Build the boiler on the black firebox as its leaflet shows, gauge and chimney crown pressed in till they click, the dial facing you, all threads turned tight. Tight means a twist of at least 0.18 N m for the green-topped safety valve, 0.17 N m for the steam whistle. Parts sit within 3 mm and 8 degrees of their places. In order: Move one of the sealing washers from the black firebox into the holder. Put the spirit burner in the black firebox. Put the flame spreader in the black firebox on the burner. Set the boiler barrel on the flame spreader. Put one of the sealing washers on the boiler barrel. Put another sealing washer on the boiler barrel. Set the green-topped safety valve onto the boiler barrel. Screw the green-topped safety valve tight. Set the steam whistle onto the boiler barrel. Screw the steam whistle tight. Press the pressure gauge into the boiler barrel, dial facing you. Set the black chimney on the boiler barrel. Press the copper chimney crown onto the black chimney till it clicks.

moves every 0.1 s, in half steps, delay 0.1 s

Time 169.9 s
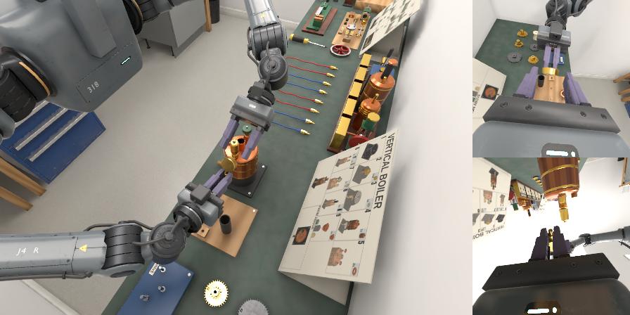C555 R490636328552521583416500554012e377593269 L494624335453551428416500554052e507571461

L483522470
L484518476
L491510485
L497504494
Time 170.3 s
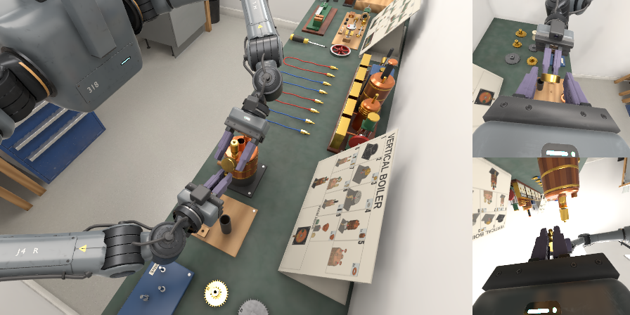C555 R490636328552521583416500554012e377593269 L491628329453551428416500554052e507574455

hold
L500500500
hold
L500500500500500500460
L500500500500500500460
L500500500500500500460
L500500500500500500460
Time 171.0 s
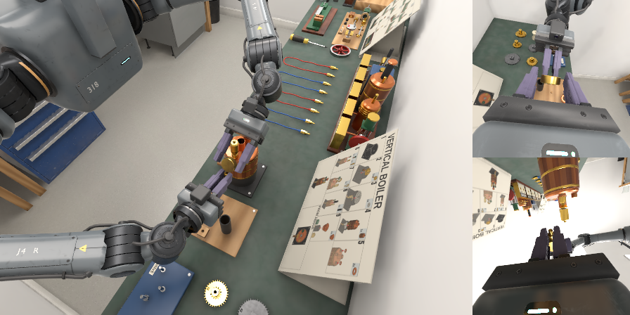C555 R490636328552521583416500554012e377593269 L490628329453551428416500554046e507574454

L500500500500500500490
L500500500500500500490
L500500500500500500490
hold
hold
hold
hold
R500500500500500500516
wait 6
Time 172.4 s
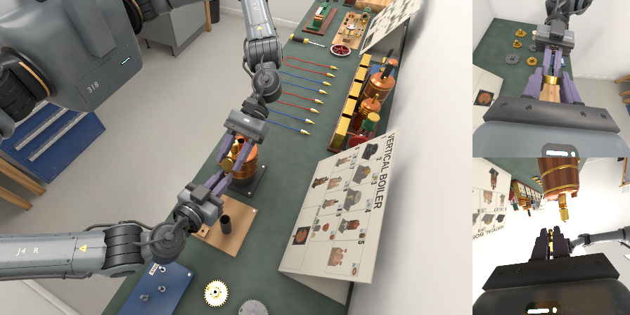C555 R490636328552521583416500553013e377593269 L490628329453551427416500554037e507574454

hold
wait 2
R496498496
R491496485
R484494472496498500500
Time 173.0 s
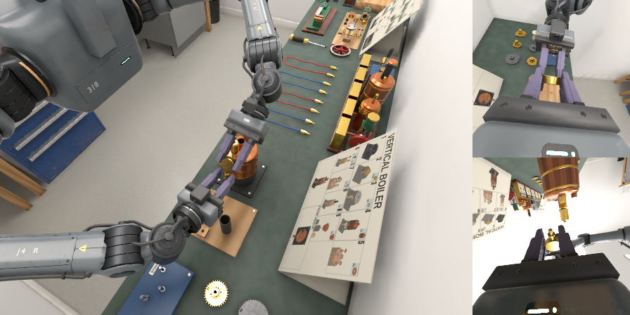C555 R489636328552521583416500554028e377593269 L491628329453551428416500554037e507574454

R477494462490496497500
R477496462479490492500 L502492500502492500500
R485498468465482487500 L502480502506482501500
R492502473453478484500 L505466511510470503500
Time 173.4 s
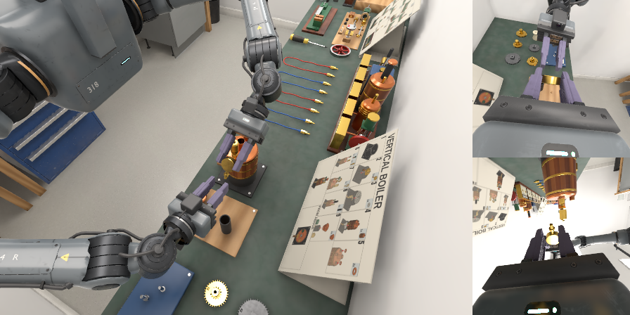C555 R485635320550526583414507550028e373589269 L490628329455551427415499552037e507574455

R496504478448476481500e525434508 L506456519514458503500
R496506480444474481500e525432510 L505456529516450503500
R498506478444474481500e521446510 L502462540516448503500
R498506478444476481500e517454512 L501472550518448506500
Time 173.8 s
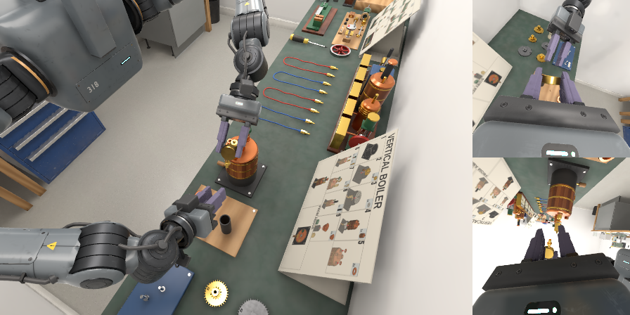C555 R484635315541551576410535526028e377577270 L492619333477557422403494524037e505566463

R500504478444476479500e513460511 L503482558518446506500
R500504476444474479500e513464511 L502496562518446504500
R500502474444474481500e509472509 L500510564518446504500
R500500474444474481500 L500520562518446506500
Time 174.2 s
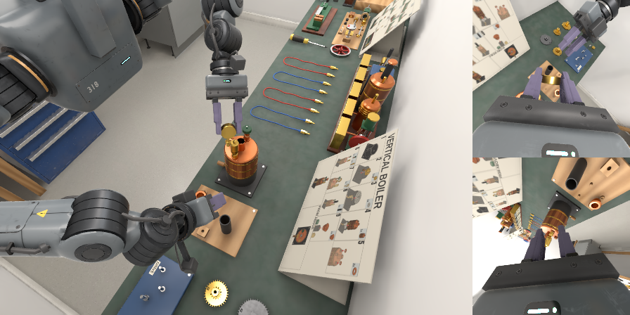C555 R484637310539573557416553490028e380568272 L492615345506567426402490482037e501556470

R500500474444474481500e503476508 L499532558518446506500e477454468
R502500474444474481500e501484506 L499542552518446504500e477454446
R504498474444476481500 L502552548520446504500e479462426
R504496474446476479500 L502558540518446506500e478474412
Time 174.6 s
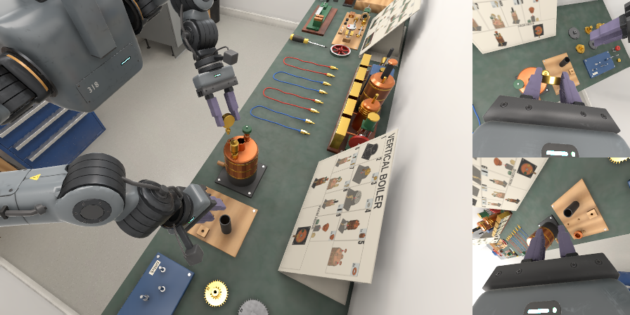C555 R484637304542586530430551451028e380563274 L492621359531576443418491443037e497546464

R504496474446474479500e492494501 L501560530518448506500
R503496472446476481500e492506497 L500560522516454503500
R504492474444476481500 L499552514512466503500
R506492476446476481500e488508495 L499538506508480503500
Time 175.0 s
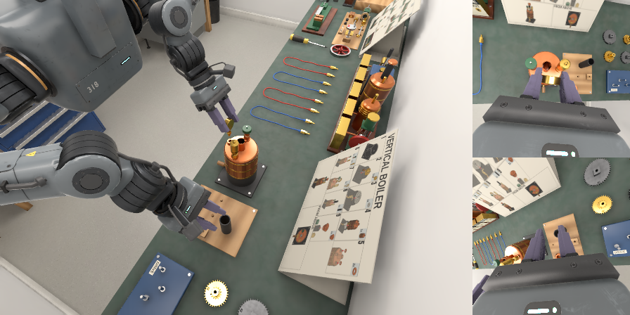C555 R485636298552585502449533421028e379561274 L492634366546583467445497416037e492543445

R506492478451478481500e487522491 L500522502504490500500
R504494482459482484500 L500512502
R503496488471486489500
R501498494484492495500
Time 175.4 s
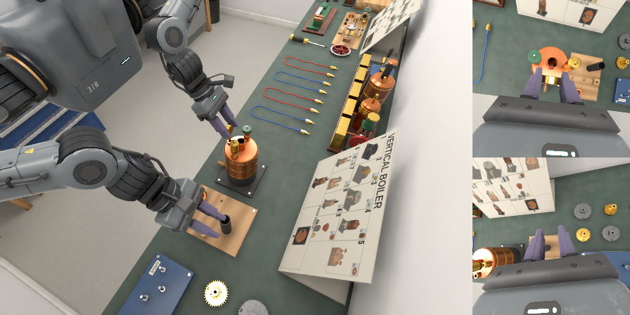C555 R486634293565574482467506406028e376564273 L492640367548584475454500411037e491545438

hold
hold
hold
hold
L500502498
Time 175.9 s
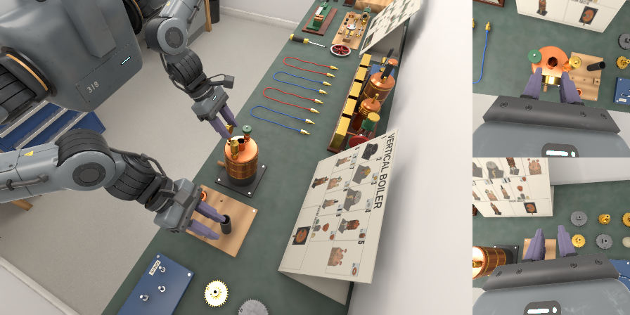C555 R486634292567571479470500405028e375564273 L492640367548584475454500411037e492545438

L502504498500500502500
L502506500
L502506502498500500500
L500508500
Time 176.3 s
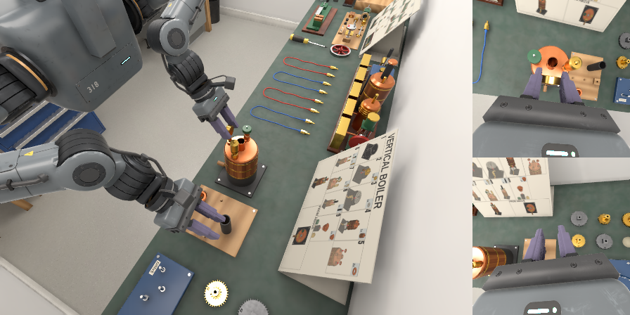C555 R486634292567571479470500405028e375564273 L493641367548584475454499411037e492546438

L500510500
L500510500
L500510500
L500508500
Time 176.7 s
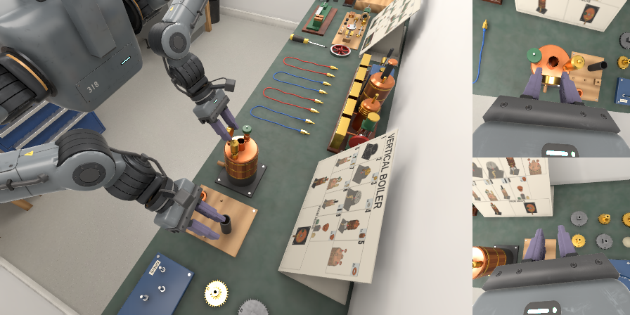C555 R486634292567571479470500405028e375564273 L493643367548584474454499411037e493547437

L500506500
hold
L500500500
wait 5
L500504500
L500506500
L498510500
L498512500
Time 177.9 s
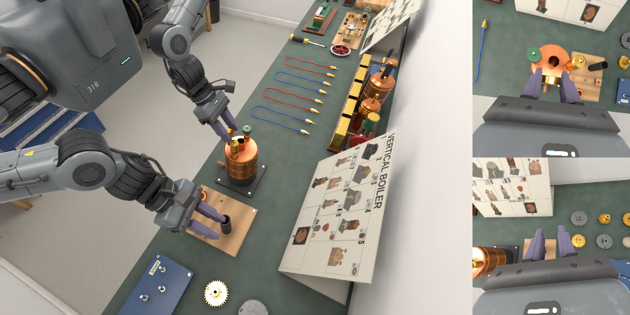C555 R486634292567571479470500405028e375564273 L493644367548584474454499411037e493548437

L498516502
L498518502
L498520502
L498524504
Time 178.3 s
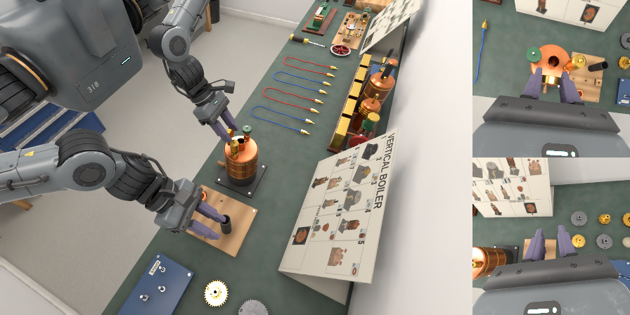C555 R486634292567571479470500405028e375564273 L493644367549583474454499411037e493548436

hold
hold
L498516502
L498510502
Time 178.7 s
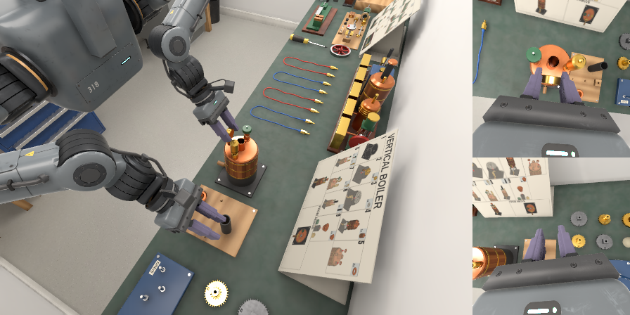C555 R486634292567571479470500405028e375564273 L493644367549583473454499411037e493548436

L498504500
L500498500
L500496500
L500496500502500502500
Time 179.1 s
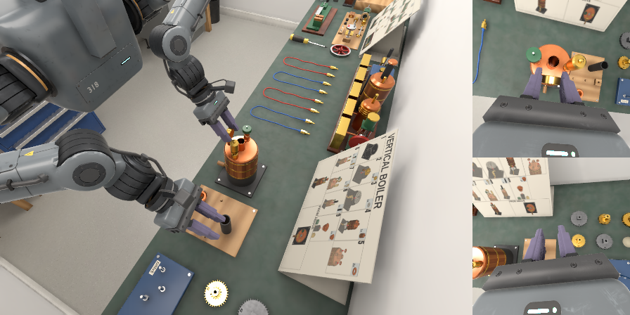C555 R486634292567571479470500405028e375565273 L493644367548584474454499411037e493548437

hold
hold
L500500500
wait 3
L500500500500500500514
hold
hold
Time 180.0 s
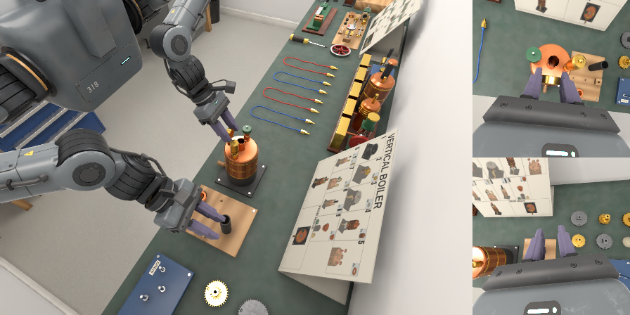C555 R486634292567571479470500405028e375564273 L493644367548584474454499411037e493548437

hold
hold
hold
R500502502 L498496500
R499510506500498500500 L496486502e490482503
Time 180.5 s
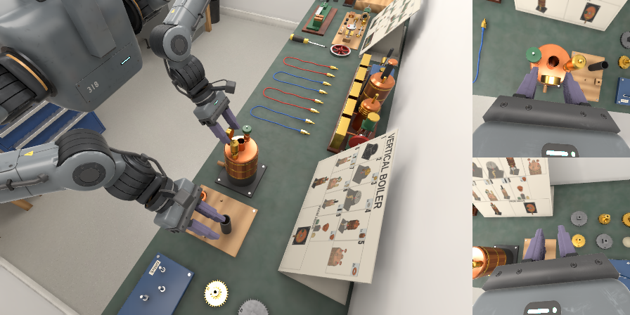C555 R486634292567571479470500405028e375564273 L493644367548584474454499411051e493548437

R497520512500494500531 L491476507e483470508
R494534520500490500500 L491462513
R493544528500486500500 L500452520500502498500
R493552532500484500500e495540489 L519452530498504496500
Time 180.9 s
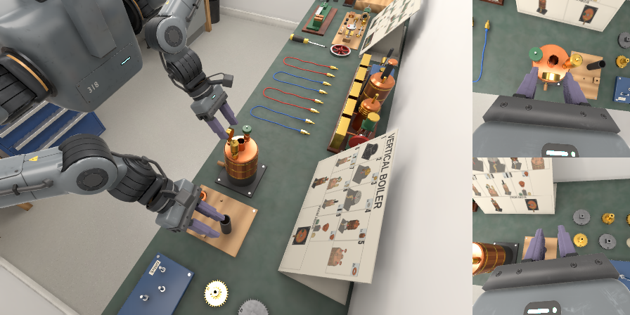C555 R485638295568571482474500403028e375567272 L491639368548584474454499411051e491543439

R491556533500482500500e495546489 L537456538498504496500
R491556535500482500500 L554464545496504496500
R493556533500482500500 L566474550496506496500
R493556533500484500500 L569482553497506494500
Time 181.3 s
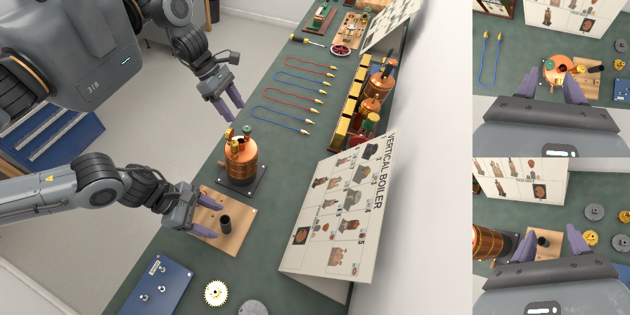C555 R483650302570571491487500401059e375575270 L499629376549582471451499413051e492540455

R491554533500484500500e498538496 L569486555497504494500e507520595
R491550531502484500500e496540496 L569492555497504494500e503524597
R494542524502486500500 L571496553497506494500
R496530518500490500500 L571498553497506494500
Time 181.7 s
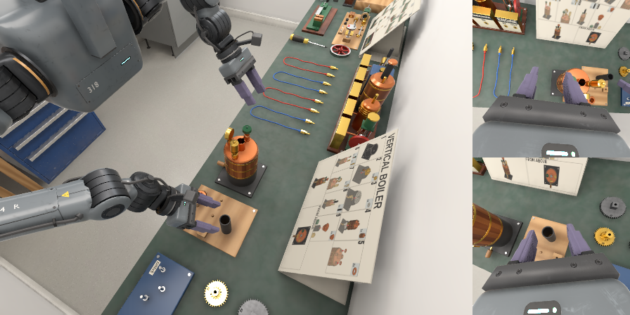C555 R482662310570571500500500400059e375583269 L514626388552579467448499415051e494545477

R497518512 L571502555497506494500
R497508506500498500500 L569504555497506494500
L569510555497504494500e485548577
L569516553497506494500e482546569
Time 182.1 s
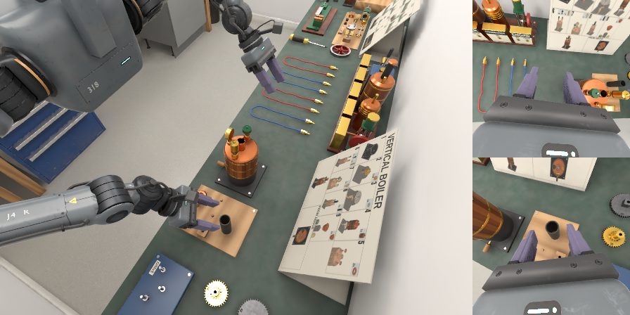C555 R481667312570571503504500400059e375585269 L530626400554576463444499417051e493556498

L568520550497506494500
L558526546497504494500
L547526536496504496500e488554539
L532520525498504496500e491542527
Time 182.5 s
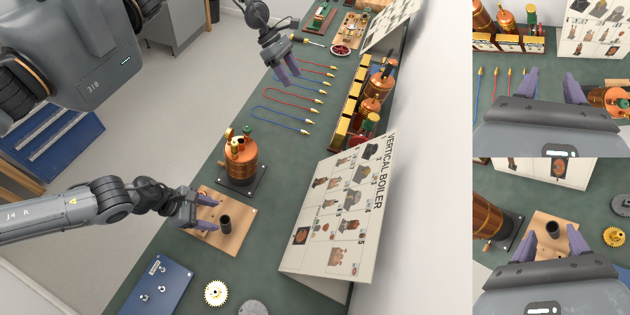C555 R481667312570571503505500400059e375585269 L545630411555572459440500420051e490567511

L519514514
L508506505
hold
hold
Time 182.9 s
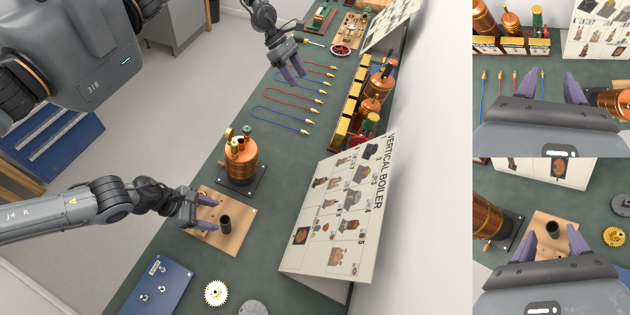C555 R481666312570571503505500400059e375585269 L549634415556571457439500421051e488572515

hold
hold
L498500498
hold
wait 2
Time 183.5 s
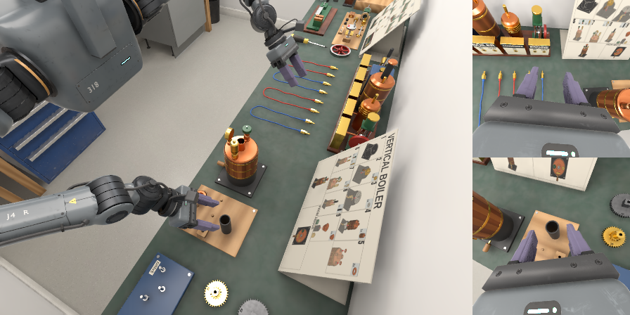C555 R481667312570571503505500400059e375585269 L549634415556571457439500421051e489572515

R506508501
R514516499
R522526500
R526534500
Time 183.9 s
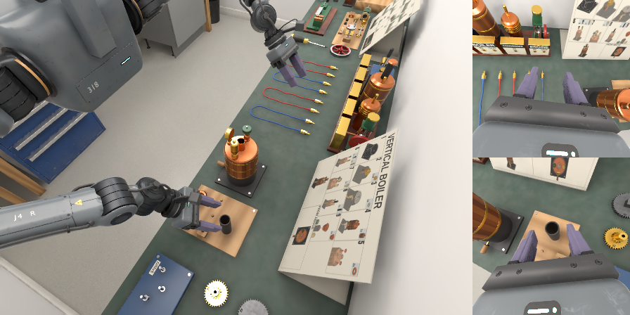C555 R483669312570571503505500400059e377586269 L549634415556571457439500421051e488572515

R524534500
R520526500 L500498500
R514516501
R508510501
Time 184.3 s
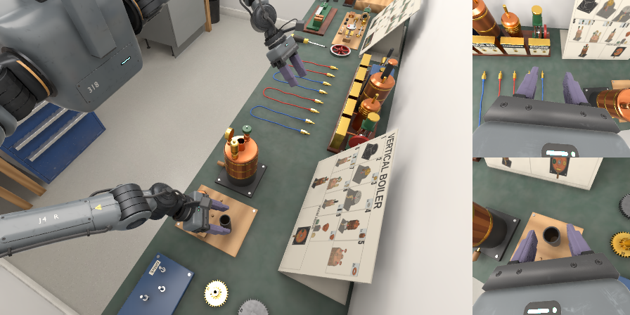C555 R488676312570571503505500400059e384589270 L549634415556571457439500421051e489572515

hold
hold
hold
R500500500500500498460
R500500500500500498460
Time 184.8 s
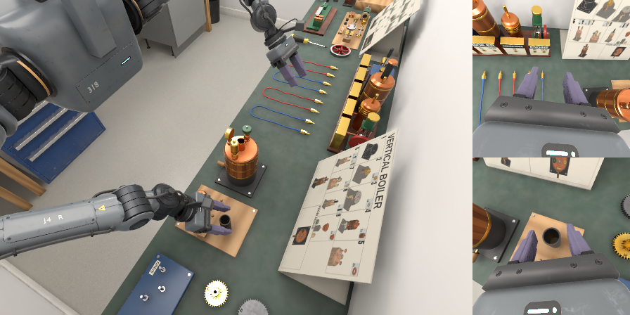C555 R489676312570571503505500400059e385590271 L549634415556571457439500421051e489572515

R498502500500500500460
hold
R500500500500500500460
R500500500500500500467
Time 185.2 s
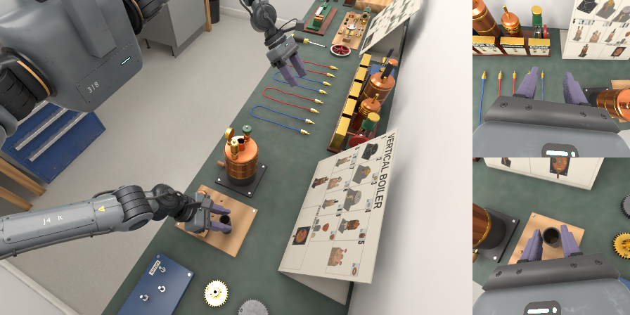C555 R489677312571571503505500400033e385590271 L549634415556571457439500421051e488572515

hold
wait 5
R500492500
R500480500
R504460500
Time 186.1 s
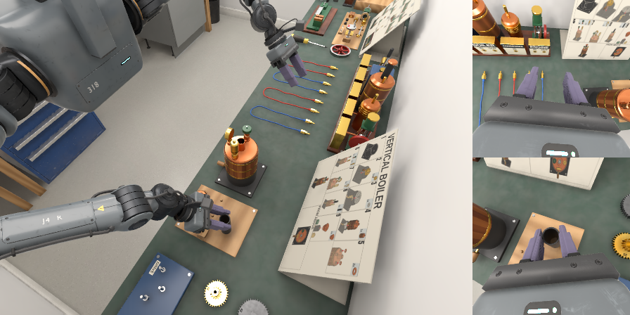C555 R488676312570571503505500400032e385590270 L549634415556571457439500421051e488572515

R508444499500498500500e494470499
R514430499500496500500e498458502
R518420502500496500500
R522416504500494500500
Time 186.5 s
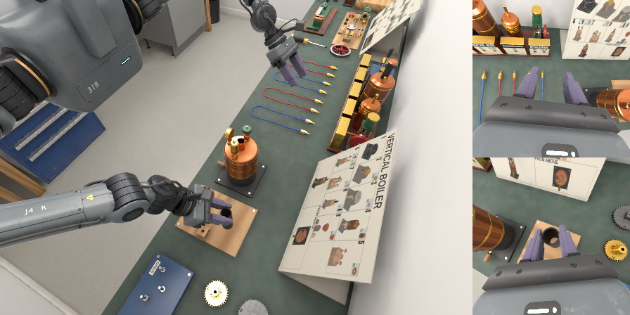C555 R491663312570571505506500400032e383583270 L549634415556571457439500421051e488572515

R525416508500494500500
R527416511500496500500
R527416517500496500500
R526418522500494500500e519456514
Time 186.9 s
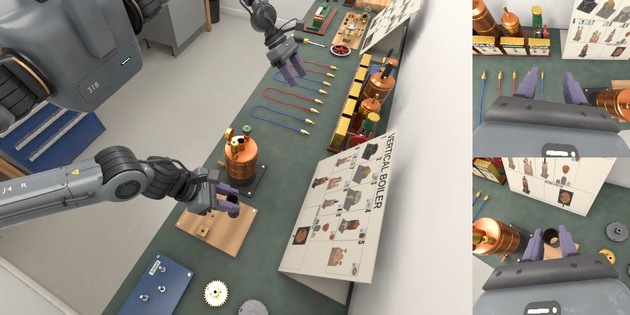C555 R496644314570571508510501401032e384575272 L549634415556571457439500421051e488572515

R528420527500494498500e521454516
R529424533500494498500
R526428541500494500500
R527432551500496500500
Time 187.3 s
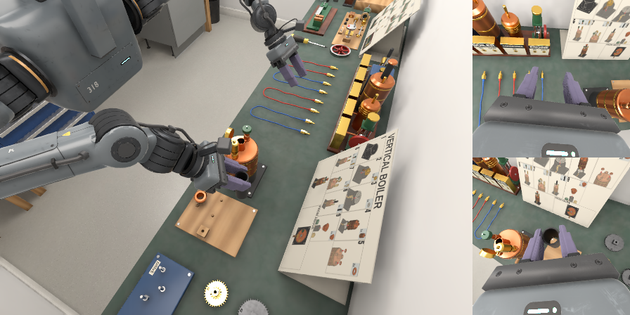C555 R502627321570571511515501401032e389566275 L549634415556571457439500421051e489572515

R527438559500496498500
R524450566500494500500
R520458570500494500500e541464534
R515472578500494500500e543468536
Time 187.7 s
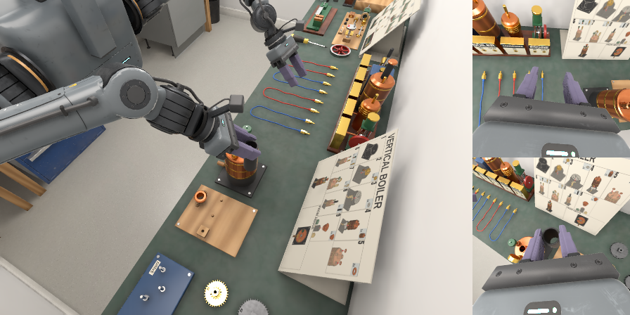C555 R507614335569571514519501402032e398558281 L549634415556571457439500421051e489572515

R508488583500494498500e543478534
R498506582500496498500
R487520577500496500500
R478536566500494500500
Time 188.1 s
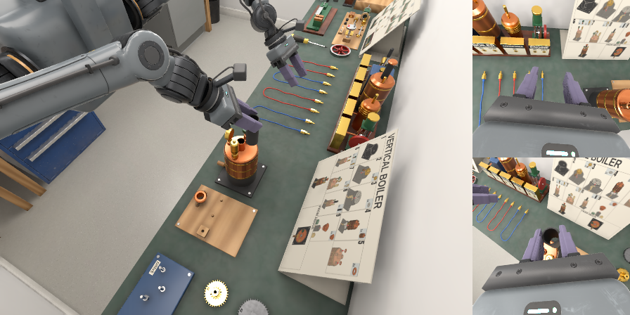C555 R508613353569571516522500403032e407553289 L549634415556571457439500421051e489572515

R471546552500494500500
R473546534502496500500
R478540520
R487528507500498500500
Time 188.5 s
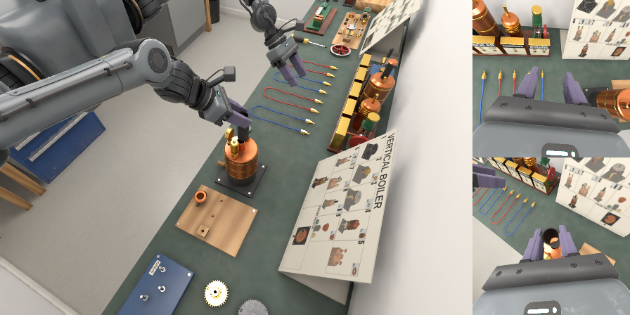C555 R502623363568571519526501403032e413555291 L549634415556571457439500421051e489572515

R496516502
R500506500
hold
hold
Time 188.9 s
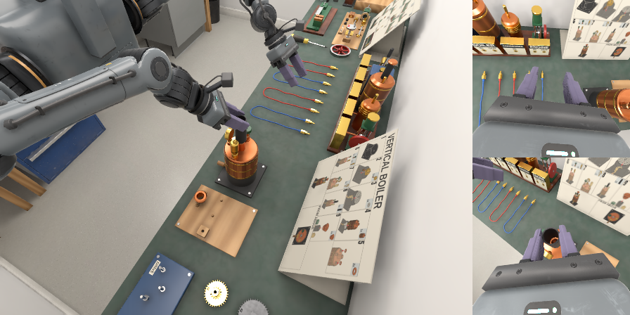C555 R501626363568571519526501404032e414557290 L549634415556571457439500421051e489572515

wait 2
R500502500
R500504500
R500508500e500496502
R500508500e502498502
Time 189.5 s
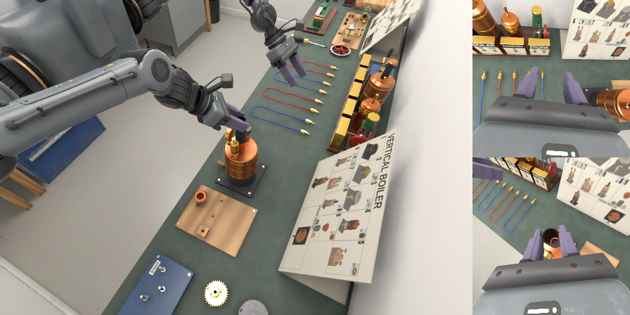C555 R501627363568571519526501404032e414558290 L549634415556571457439500421051e489572515

R500508498
R500510498
R498510500
R498510500
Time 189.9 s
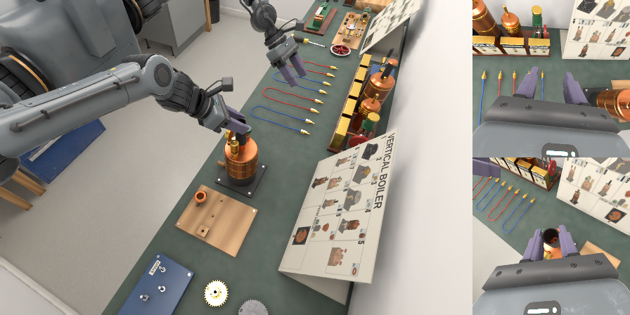C555 R501629363568571519526501404032e414558290 L549634415556571457439500421051e489572515

R500510500
R500510500
R500510500
R500510500
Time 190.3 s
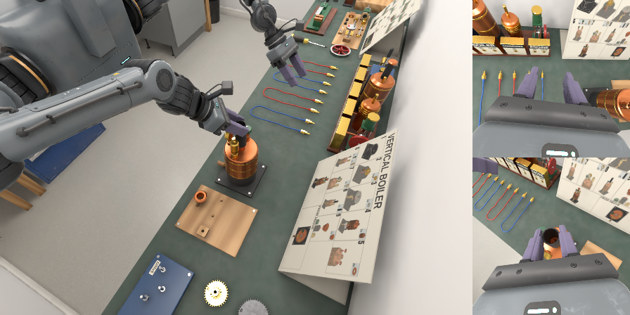C555 R501632363568571519526501404032e415560290 L549634415556571457439500421051e489572515

R500510500
R500510500
R500510500
R500508500
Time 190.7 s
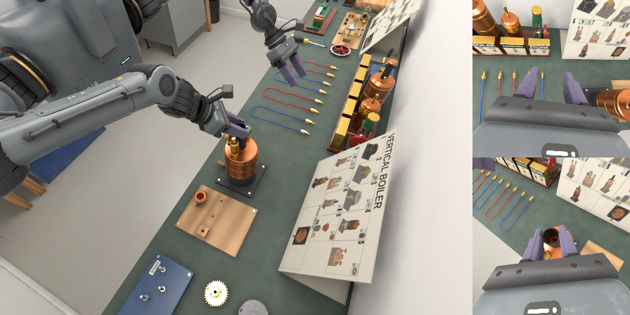C555 R501634363568571519526501404032e415561290 L549634415556571457439500421051e489572515

R500508500
R500510500
R500508500
R500504500
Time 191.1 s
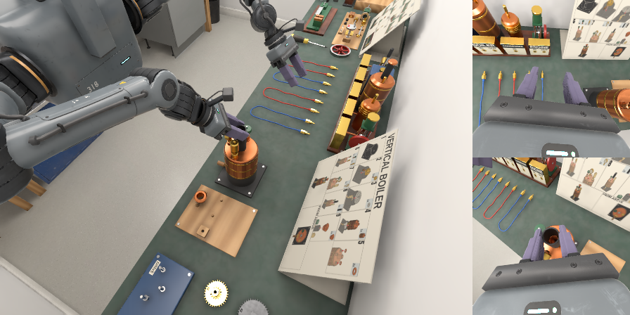C555 R501636363568571519527501404032e416563290 L549634415556571457439500421051e489572515

R500502500
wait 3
R500498500500500500513
hold
hold
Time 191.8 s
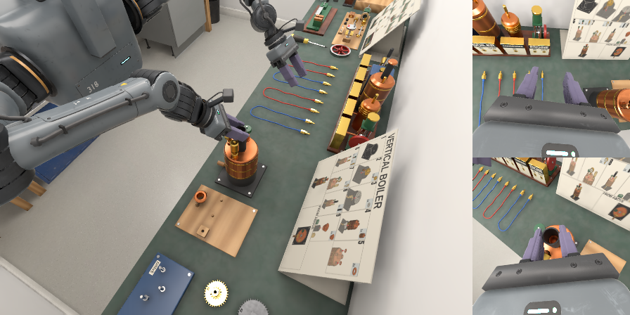C555 R501637363568571519526501404032e416563290 L549634415556571457439500421051e489572515

R500500500
hold
hold
R496496500
R492488497
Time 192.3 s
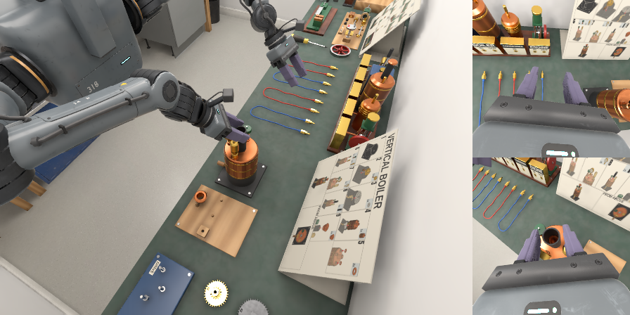C555 R501637363568571519526501404045e416563290 L549634415556571457439500421051e489572515

R483478492
R469470487500498500500
R458470478500494502525e450480477
R451478469500492502500
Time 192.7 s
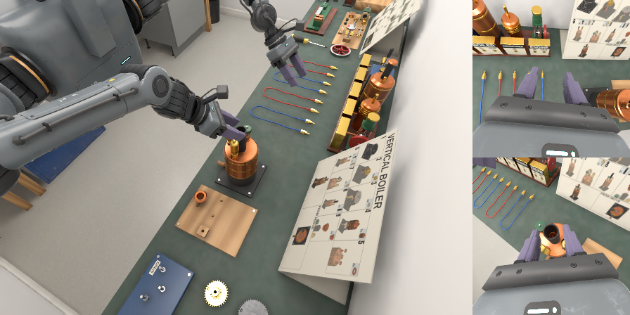C555 R497632362568571520527501404045e412561287 L549634415556571457439500421051e489572515

R445494461498488502500
R440512456498486502500
R442528454498486502500
R444540457498484504500
